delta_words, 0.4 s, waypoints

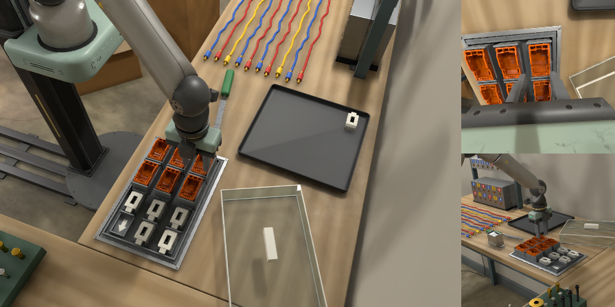R -67 740 493, 0 100 0, 94 0 -34, 41. Base. Camera 814, 1 82 57, 100 -2 0

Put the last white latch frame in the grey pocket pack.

R right 130 away 64 tipnear 2 tipright 5
